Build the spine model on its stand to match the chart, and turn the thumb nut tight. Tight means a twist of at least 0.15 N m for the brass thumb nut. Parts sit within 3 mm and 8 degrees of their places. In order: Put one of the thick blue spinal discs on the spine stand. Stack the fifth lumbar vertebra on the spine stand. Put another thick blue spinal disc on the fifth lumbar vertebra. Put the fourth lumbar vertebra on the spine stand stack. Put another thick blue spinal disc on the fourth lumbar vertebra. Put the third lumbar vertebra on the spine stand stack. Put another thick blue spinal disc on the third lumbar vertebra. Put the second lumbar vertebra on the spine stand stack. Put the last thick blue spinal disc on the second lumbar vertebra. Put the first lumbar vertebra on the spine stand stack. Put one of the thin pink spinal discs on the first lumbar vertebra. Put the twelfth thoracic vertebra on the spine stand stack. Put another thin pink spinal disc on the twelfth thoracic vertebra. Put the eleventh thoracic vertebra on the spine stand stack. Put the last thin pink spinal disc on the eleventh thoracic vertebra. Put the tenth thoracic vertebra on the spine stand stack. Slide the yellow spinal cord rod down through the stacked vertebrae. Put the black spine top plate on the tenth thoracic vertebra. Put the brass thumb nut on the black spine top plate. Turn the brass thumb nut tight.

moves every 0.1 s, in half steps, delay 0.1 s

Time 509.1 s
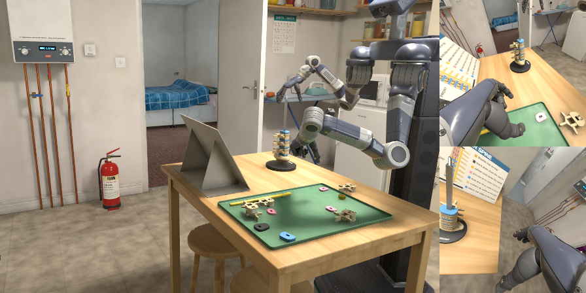C514 R591561732500600500400500494096t515488623i521606624m504606625r487607622l472604602e675560746 L587597580541588525550501414039t515490624i515416625m506457574r490459566l478461560e647583544

L540528393500492498500e561466434
L540530393498492500500e558464441
L540530393498492500500e553466454
L540532395500492500500e539476470
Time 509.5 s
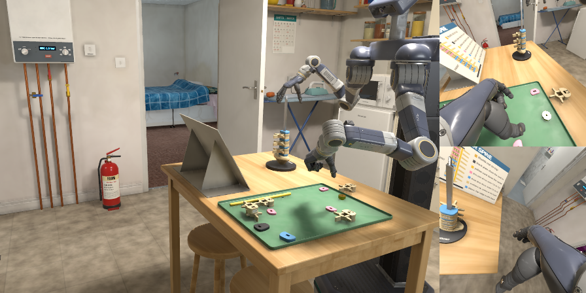C514 R591561732500600500400500494096t515488623i521606624m504606625r487607622l472604602e675560746 L595604557539588527556500417039t515490624i515416625m506457574r490459566l478461560e661577529

L541534399500492500500e529486482
L536536410498494500500e520488488
L530538421498496500500e510488488
L523534447
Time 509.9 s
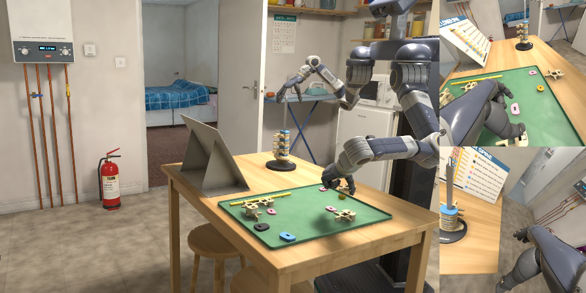C514 R591561732500600500400500494096t515488623i521606624m504606625r487607622l472604602e675560746 L604612534537588529561500421039t515490624i515416625m506457574r490459566l478461560e668573525

L513528471
L506516489498500500500
hold
hold
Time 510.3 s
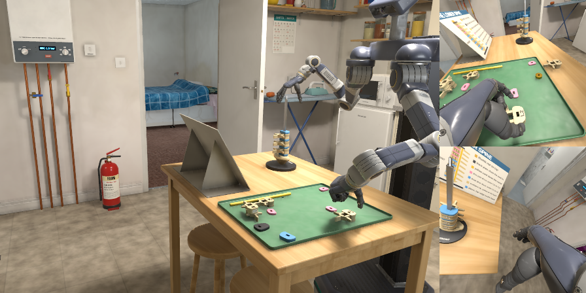C514 R591561732500600500400500494096t515488623i521606624m504606625r487607622l472604602e674560746 L607618526537588530562500422039t515490624i515416625m506457574r490459566l478461560e669572524

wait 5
L502498502
hold
hold
hold
L500518500
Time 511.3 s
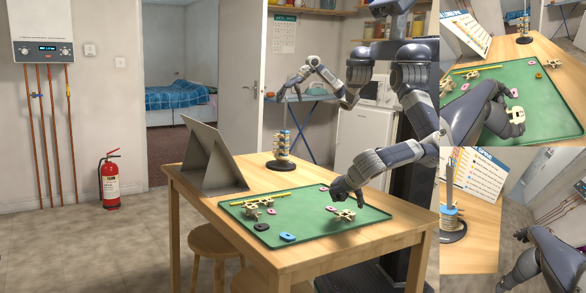C514 R591561732500600500400500494096t515488623i521606624m504606625r487607622l472604602e674560746 L607618527537588529562500422039t515490624i515416625m506457574r490459566l478461560e669572524

L500538500500498500500
L500544502
L502538502
L502528500
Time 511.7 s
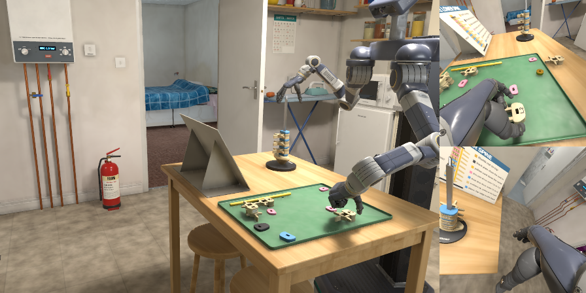C514 R591561732500600500400500494096t515488623i521606624m504606625r487607622l472604602e674560746 L607624527537588530563500422039t515490624i515416625m506457574r490459566l478461560e668573525

L500518500
hold
hold
hold
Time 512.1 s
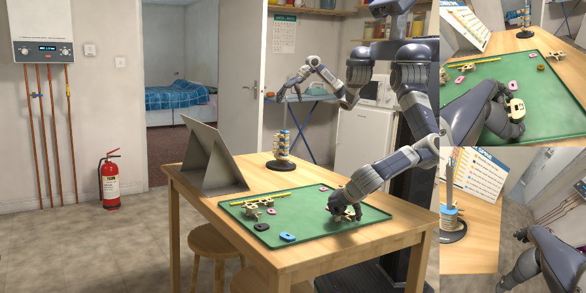C514 R591561732500600500400500494096t515488623i521606624m504606625r487607622l472604602e674560746 L606629527537588530563500422039t515490624i515416625m506457574r490459566l478461560e667574526

L502500500t500495500i500505500
L502502500
Li500505500
Lt500496500i500505500
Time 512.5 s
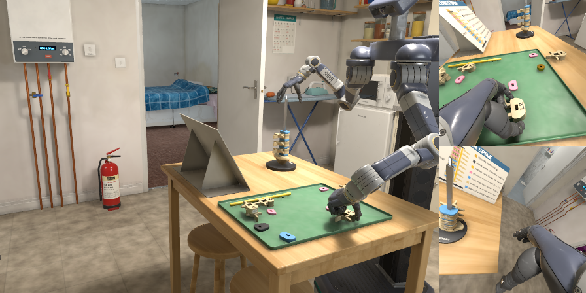C514 R591561732500600500400500494096t515488623i521606624m504606625r487607622l472604602e674560746 L607629527537588530563500422033t515486624i515421625m506457574r490459566l478461560e667574526

Lt500496500i500505500
Li500505500
Lt500501500i500501500
Lt500494499i501507499m500500499r500500499l501500499
Lt500487498i501513497m500500497r500500497l501500497
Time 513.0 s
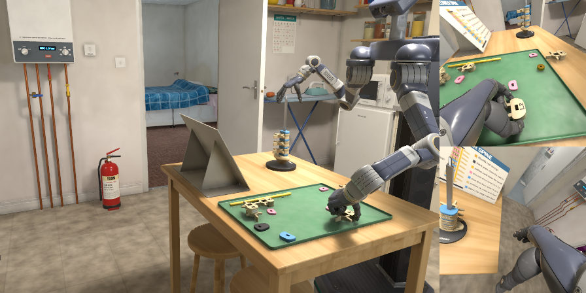C514 R591561732500600500400500494096t515488623i521606624m504606625r487607622l472604602e674560746 L607629527537588530563500422030t515485624i515424626m506457574r490459566l478461560e667574526

Lt501482497i502517496
Lm500500497r500500497l501500497
L502494502t501481497i502516497m500500497r500500497l501500497
L502476502m500500497
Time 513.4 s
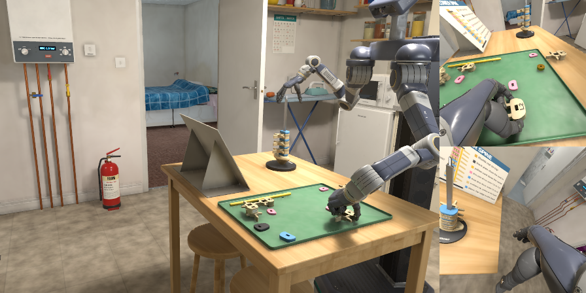C514 R591561732500600500400500494096t515488623i521606624m504606625r487607622l472604602e674560746 L607629527537588530563500422027t515483624i515426625m506456571r490460563l479461557e667574526

L499452506m500500497r500500497l500500498e511492492
L492428522t502483497i502517497m500500497r500500497l500500498e513492494
L487412543e510496498
L479412565m500500497r500499497l500499498e502500500
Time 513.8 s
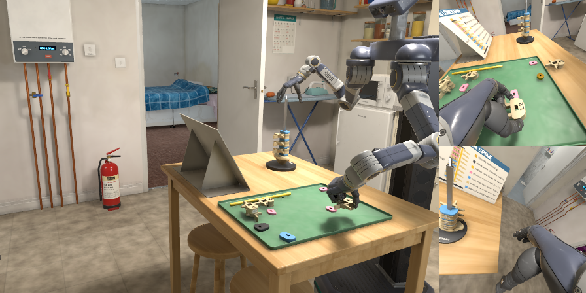C514 R591561732500600500400500494096t515488623i521606624m504606625r487607622l472604602e674560746 L605617530537588529563500422026t515482624i515426625m506456567r490460559l479461554e669573525

L474416580e498490490
L471424589e490486488
L470430593m500499498r499499499l500499499e477492494
L469434595502502500500e463496499
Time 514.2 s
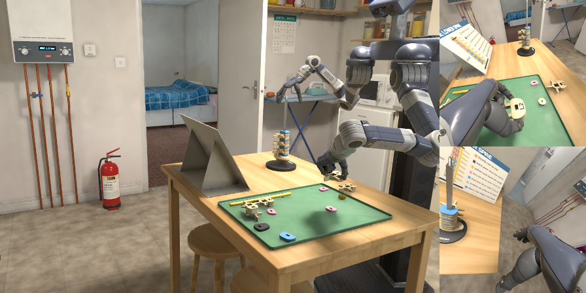C514 R591561732500600500400500494096t515488623i521606624m504606625r487607622l472604602e675560746 L599599548537588529562499422027t516483624i516426625m506456564r491459557l479460552e668571523

L469436597e455494498
L467440599r500498499l500499499e449492497
L470442601e441488499
L470442601500500500500e433482502
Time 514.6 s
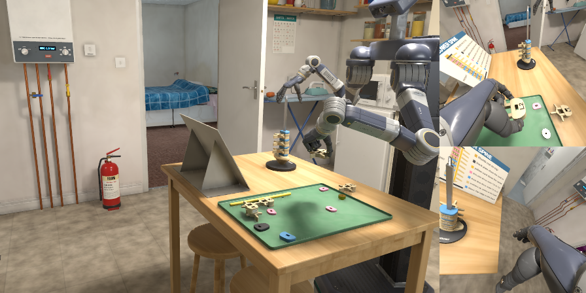C514 R591561732500600500400500494096t515488623i521606624m504606625r487607622l472604602e675560746 L592585570538588529562499421027t516483624i516426625m506455563r490457556l478459551e658570523

L470444601e426478505
L468446601e420474508
L468446603502500502500e415478524
L470448603502502502500
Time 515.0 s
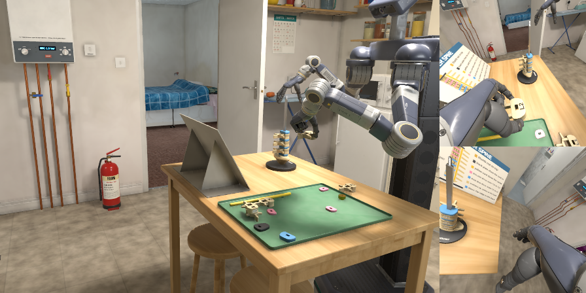C514 R591561732500600500400500494096t515488623i521606624m504606625r487607622l472604602e675560746 L584573593538588528561499421027t516483624i516426625m506455563r490457556l478459551e642564524

L470450603
L470450603
L472450605
L472452605e421450555
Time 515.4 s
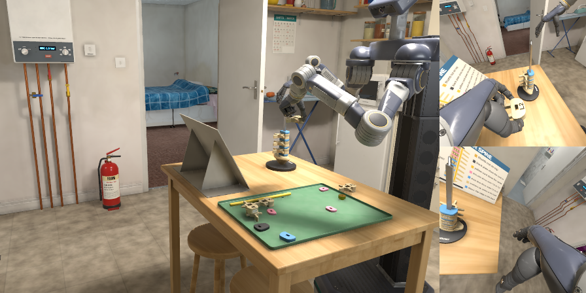C514 R591561732500600500400500494096t515488623i521606624m504606625r487607622l472604602e675560746 L577562617538588528560499420027t516483624i516426626m506455563r490457556l478459551e622557532

L472454605500500500500e426446560
L472454605500502502500e433448569
L475454606e441450578
L477454608e448448585
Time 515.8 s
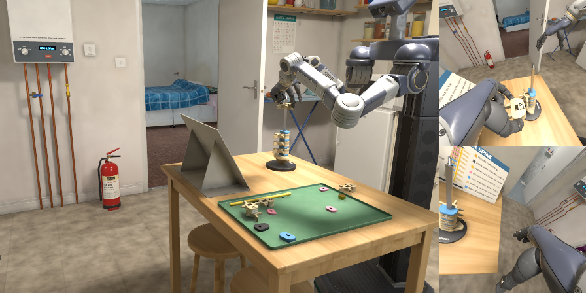C514 R591561732500600500400500495096t515488623i521606624m504606625r487607622l472604602e675560746 L570551641538588527559499419027t516483624i516426626m506455563r490457556l478459551e605545546

L479456606e457448587
L485462598e469456585
L492468589e479462577
L504478564502500500500e488474557
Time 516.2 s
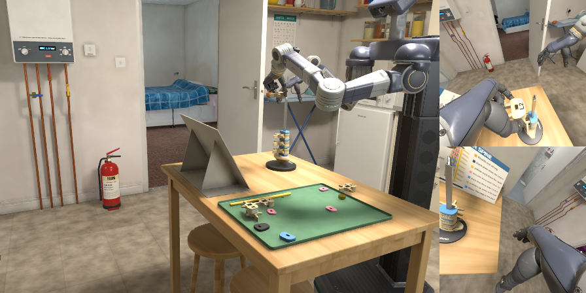C514 R591561733500600500400500495096t515488623i521606624m504606625r487607622l472604602e675560746 L566542664538588527559499419027t516483624i516426626m506455563r490457556l478459551e595534565

L511488539e496488531
L509494517
hold
hold
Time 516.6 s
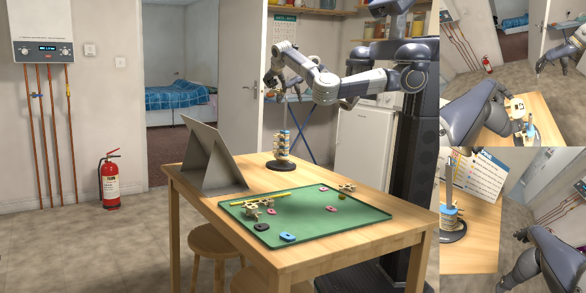C514 R591561732500600500400500494096t515488623i521606624m504606625r487607622l472604602e675560746 L567540673538588528559500419027t516483624i516426626m506455563r490457556l478459551e593530574

hold
hold
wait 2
L505500495
hold
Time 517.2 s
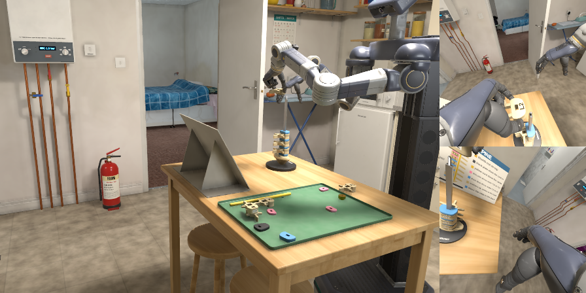C514 R591561732500600500400500494096t515488623i521606624m504606625r487607622l472604602e675560746 L567540673538588528559500419027t516483624i516426626m506455563r490457556l478459551e593530574

hold
L502498498
hold
L510498500498500502500
L525498506498502502500
L532498510498502502500
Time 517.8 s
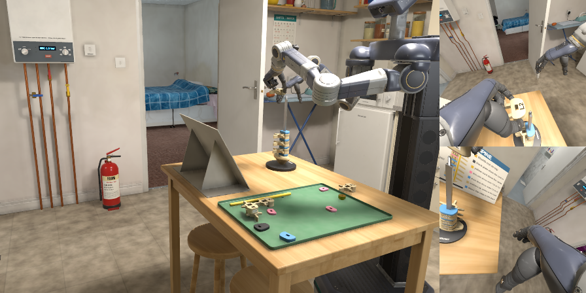C514 R591561732500600500400500494096t515488623i521606624m504606625r487607622l472604602e675560746 L568541672538588527559500419027t516483624i516426626m506455563r490457556l478459551e594530573

L532500510498502502500
L526500508498502502500
L517500503
L510502500
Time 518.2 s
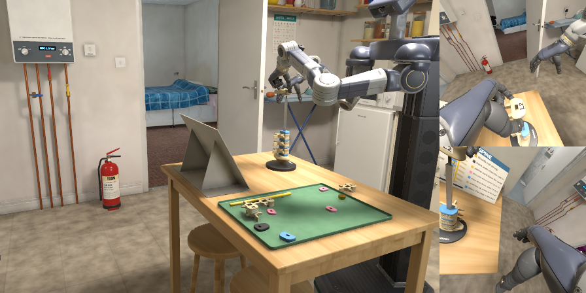C514 R591561732500600500400500494096t515488623i521606624m504606625r487607622l472604602e675560746 L574541675537589526558500419027t516483624i516426626m506455563r490457556l478459551e594531574

L506508499
L502512498
L502516498
L502520498
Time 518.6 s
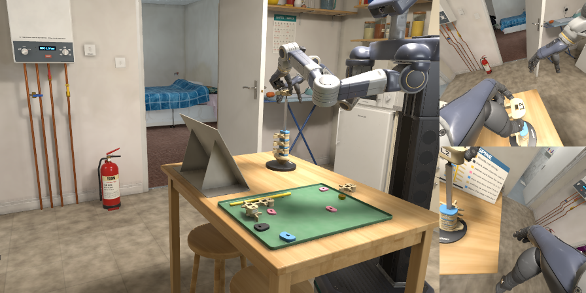C514 R591561732500600500400500494096t515488623i521606624m504606625r487607622l472604602e675560746 L575543675537589525558499418027t516483624i516426626m506455563r490457556l478459551e594532574

L502524498
L504534497e503512491
L504546497e504520491
L502564498
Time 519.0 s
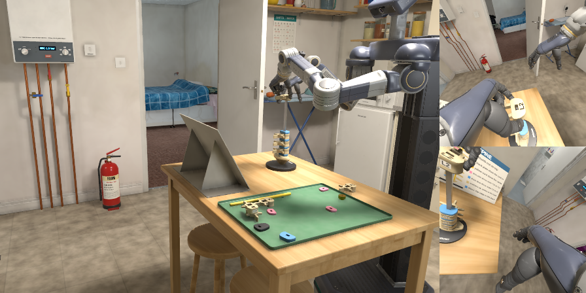C514 R591561732500600500400500494096t515488623i521606624m504606625r487607622l472604602e675560746 L575549675537589525558499418027t516483624i516426626m506455563r490457556l478459551e594535573

L502584498
L502596498
L502598498e519550492
L502588498e517540493
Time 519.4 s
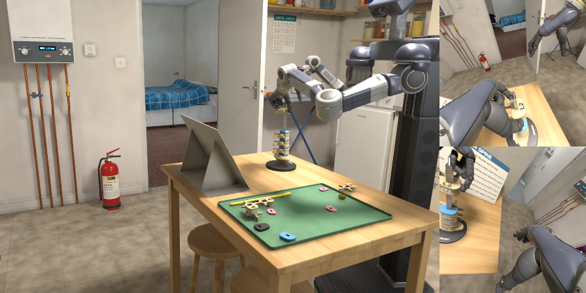C514 R591561732500600500400500494096t515488623i521606624m504606625r487607622l472604602e675560746 L575567675537589525558499418027t516483624i516426626m506455563r490457556l478459551e598546571

L501572496
L502552498
L502528498
L502512498
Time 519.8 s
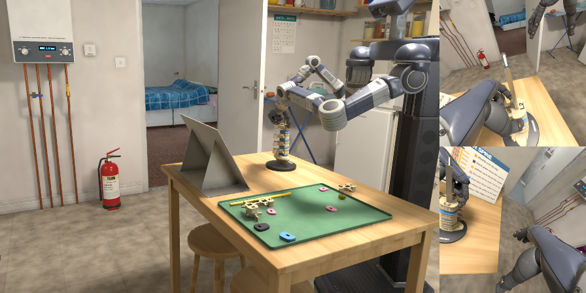C514 R591561732500600500400500494096t515488623i521606624m504606625r487607622l472604602e675560746 L575583675537589525558499418027t516483624i516426626m506455563r490457556l478459551e601554570

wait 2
L502500498t501487498i501513497
Lt500496499i500504499
Lt500501500i500499500
L502494498t500502500i500498500
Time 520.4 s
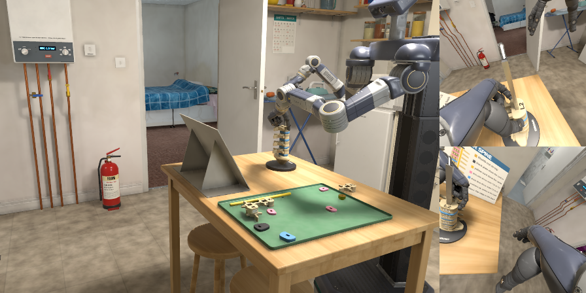C514 R591561732500600500400500494096t515488623i521606624m504606625r487607622l472604602e675560746 L574585675537589526558500418028t516483624i516426625m506455563r490457556l478459551e602555570

L497478494t500503500i500497500
L492462487t500504500i500496500
L482460467t499506500i500493500m500501505r500502504l500501503
L472468446500498502500t499504500m500502507r500501503
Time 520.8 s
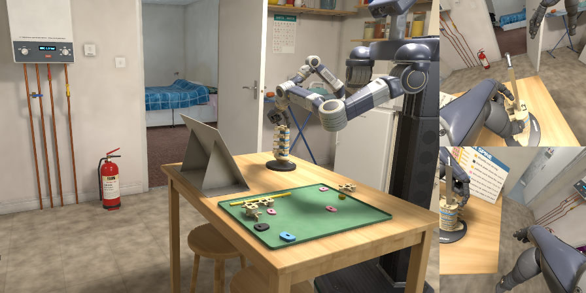C514 R591561732500600500400500494096t515488623i521606624m504606625r487607622l472604602e675560746 L573581674537589526558500418033t516486624i516422625m506455563r490457556l478459551e601553569

L467482419498494502500m500502508r500502507l501502506e507492448
L467496398497492505500m500500506r500501504l501501503e516498432
L471506387497490505500m500499504r500500504e528510428
L475510387495490505500i499500500r500500502l500500502e536514428
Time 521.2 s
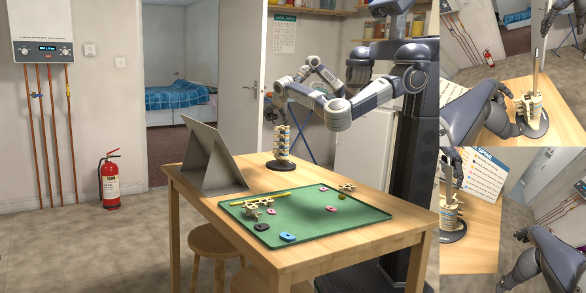C514 R591561732500600500400500494096t515488623i521606624m504606625r487607622l472604602e675560746 L566577657534591526561500421038t515490624i516417625m506458571r490459562l479461556e603552558

L479514386495488505500r500500502e540514432
L484516387495486505500m500500501r500500502e545516435
L487516386493486505500r500500502l500500502e548514440
L487516384493486507500r500501501e551512444
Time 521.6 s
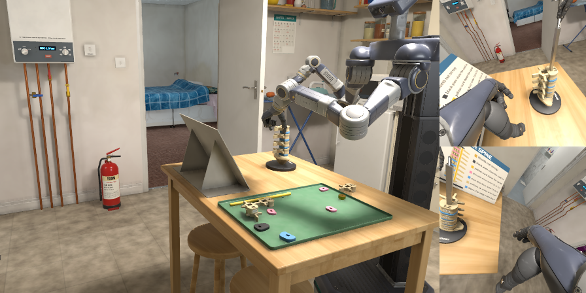C514 R591561732500600500400500494096t515488623i521606624m504606625r487607622l472604602e675560746 L560580632527593526569500427039t515490624i515417625m506456574r490459564l478461558e612555542

L487518386493486507500r500501501e553512448
L489518386493486505500l501500501e553512456
L491518386491484506500e554510460
L493520385491484506500e554508464
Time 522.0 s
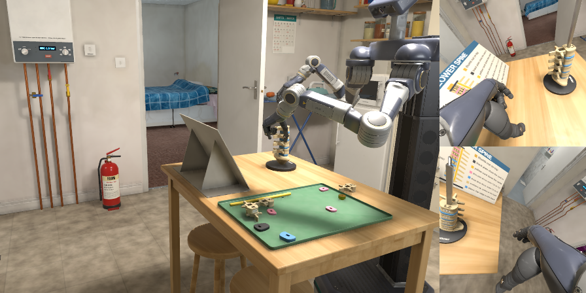C514 R591561732500600500400500494096t515488623i521606624m504606625r487607622l472604602e675560746 L557584607520595524576500435039t515490624i515417625m506457574r490460566l478461559e624558530

L494520387491484506500e553508468
L494520387491484506500e550506473
L494522387491484506500e549506477
L496522387491482506500e545504482
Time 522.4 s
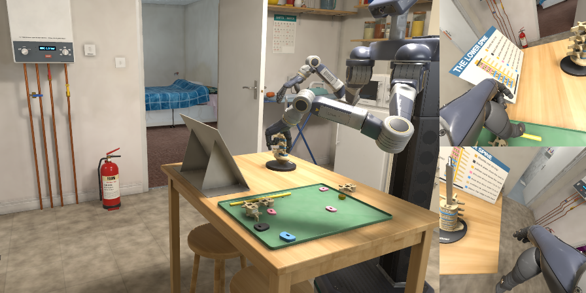C514 R591561732500600500400500494096t515488623i521606624m504606625r487607622l472604602e675560746 L555589581513597519584500446039t515490624i515417625m506457574r490460566l479461560e637560523

L496522387491482506500e542504484
L496524389491484506500e536502487
L496524389491484504500e530500488
L498524389491484504500e525500491
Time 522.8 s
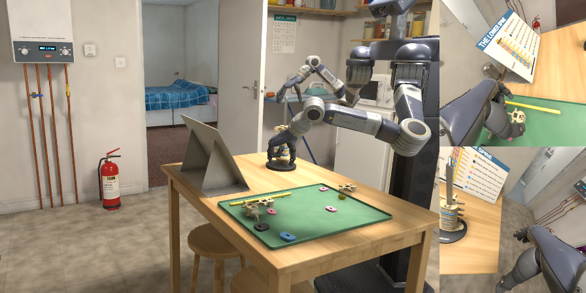C514 R591561732500600500400500494096t515488623i521606624m504606625r487607622l472604602e675560746 L553594556506599514590501457039t515490624i515417625m506457574r490460566l479461560e647562519

L498524389491486504500e521498492
L498526389491486504500e515496493
L500528388491486504500e509496494
L500530390492486503500e503494495
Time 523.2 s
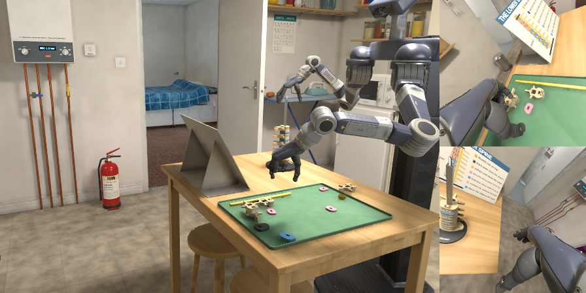C514 R591561732500600500400500494096t515488623i521606624m504606625r487607622l472604602e675560746 L553600530502600508595500468039t515490624i515417625m506457574r490460566l479461560e652561518

L500532390492486501500
L499534392492488501500
L501536404492490501500
L501538418494492503500
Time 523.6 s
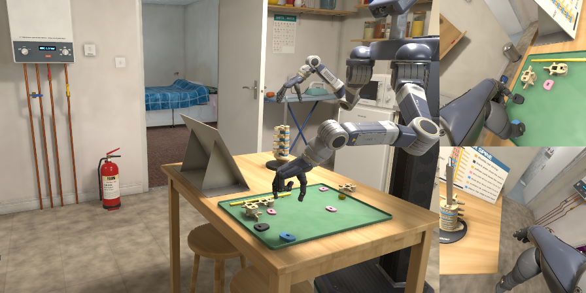C514 R591561732500600500400500494096t515488623i521606624m504606625r487607622l472604602e675560746 L552608505501600503597500478039t515490624i515417625m506457574r490460566l479461560e651560517

L502534443496496503500
L501526469498498500500
L502514487
hold
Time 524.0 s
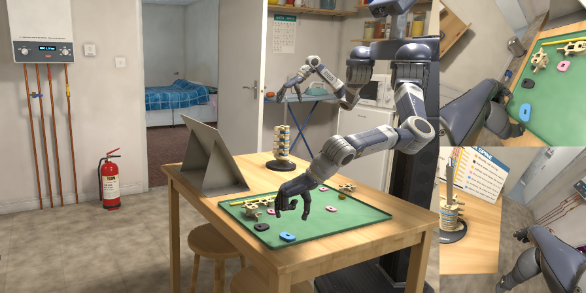C514 R591561732500600500400500494096t515488623i521606624m504606625r487607622l472604602e675560746 L552616492500600501598500482039t515490624i515417625m506457574r490460566l479461560e646559518

hold
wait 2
L500498502
L499498504
hold
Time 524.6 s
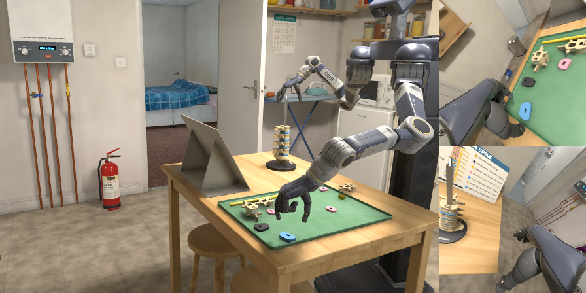C514 R591561732500600500400500494096t515488623i521606624m504606625r487607622l472604602e675560746 L552616492500600500598500482039t515490624i515417625m506457574r490460566l479461560e646559518

hold
hold
Lt500495500i501505500
hold
Li500505500
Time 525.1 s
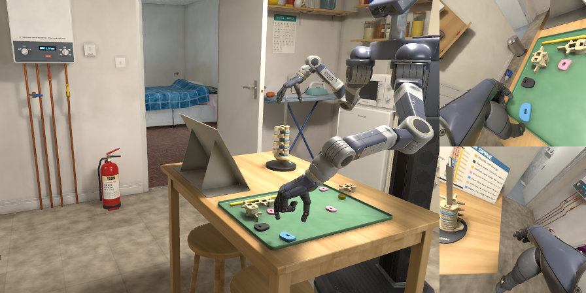C514 R591561732500600500400500494096t515488623i521606624m504606625r487607622l472604602e675560746 L552616492500600500598500482038t515490624i515417625m506457574r490460566l479461560e646559518

Lt500496500i500505500
Lt500496500i500505500
Li500505500
Lt500496500i500505500
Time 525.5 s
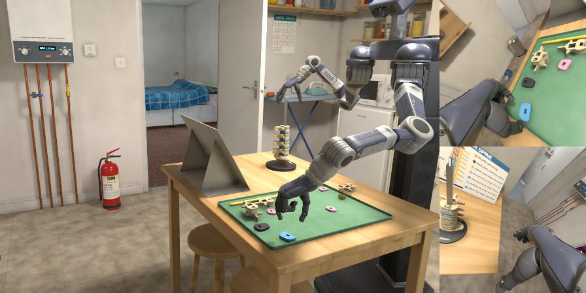C514 R591561732500600500400500494096t515488623i521606624m504606625r487607622l472604602e675560746 L552616492500600500598500482029t515484624i515424625m506457574r490460566l479461560e646559518

Lt500496500i500505500
Lt500496500i500505500
Lt500496500i500505500
Lt500496500i500505500
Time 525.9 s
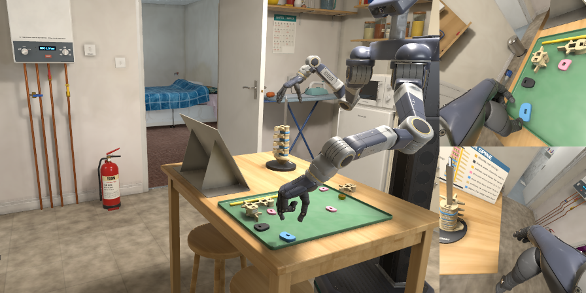C514 R591561732500600500400500494096t515488623i521606624m504606625r487607622l472604602e675560746 L552616492500600500598500482021t515480624i515430625m507457574r490460566l479461560e646559518

Lt500496500i500505500
Lt500496500i500505500
Lt499496500i500505500
Lt499496500i500505500
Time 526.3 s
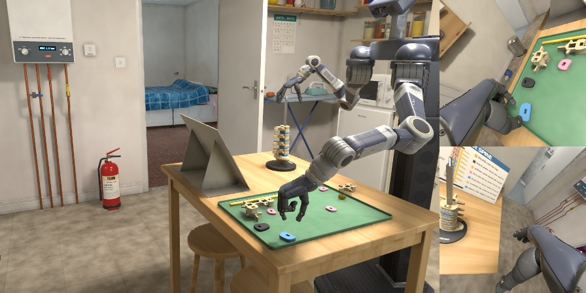C514 R591561732500600500400500494096t515488623i521606624m504606625r487607622l472604602e675560746 L552616492500600500598500482014t516475624i515436626m507457574r490460566l479461560e646559518

Lt500496500i501506500
Lt500495500i500505500
Lt500495500
Lt500496500i500502500
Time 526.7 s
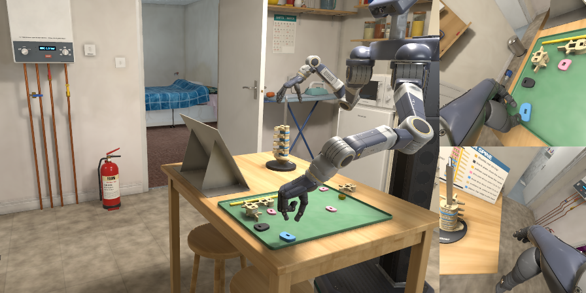C514 R591561732500600500400500494096t515488623i521606624m504606625r487607622l472604602e675560746 L552616492500600500598500482006t515470624i516442626m507457574r490460566l479461560e646559518

Lt500495500
Lt500495500
Lt500499499i500502499
L504510499t500494498i501507497m500500499r500500499l500500499
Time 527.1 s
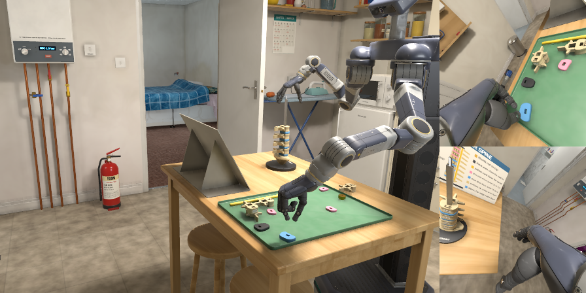C514 R591561732500600500400500494096t515488623i521606624m504606625r487607622l472604602e675560746 L552616492500600500598500482000t515465624i516444626m507457574r490460566l479461560e646559518

L506530501498498500500t500499500i500499500m499500500r499500500l500501500
L507542503t500499501r500500501l500501500e499510506
L506544501500498500500m500500501r500500501l500500501
L504536499
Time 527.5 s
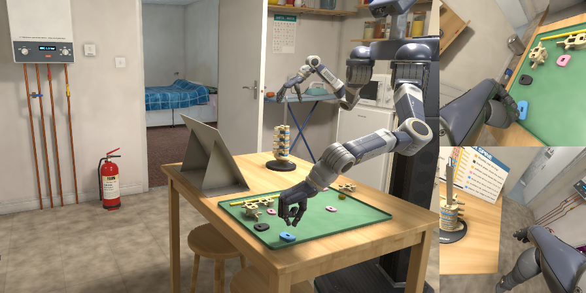C514 R591561732500600500400500494096t515488623i521606624m504606625r487607622l472604602e675560746 L553622492500600499598500482000t515462624i516445625m506457574r490460566l479461560e646561519

L502526502
L502512502
L502502500
hold
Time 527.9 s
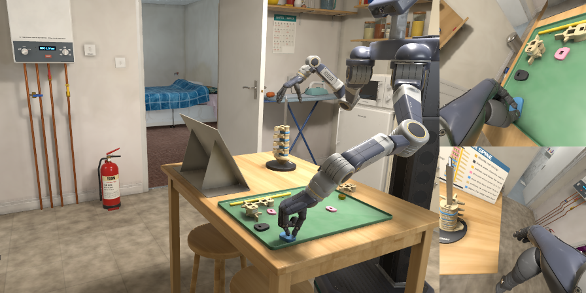C514 R591561732500600500400500494096t515488623i521606624m504606625r487607622l472604602e675560746 L553628492500600500599500483000t515462625i516444626m506457575r490460566l479461560e645562521

hold
L502500500
L502502500
hold
Lt499500500
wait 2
L499502506
L496502511
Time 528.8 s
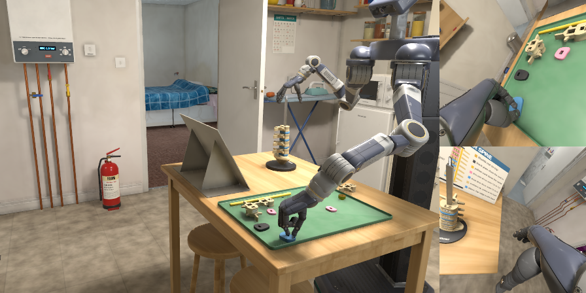C514 R591561732500600500400500494096t515488623i521606624m504606625r487607622l472604602e675560746 L553628492500600500599500483000t515462624i516444626m506457575r490460566l479461560e644562521

L493502518
L492502522
L493502520t501500500
L497500515t502500500
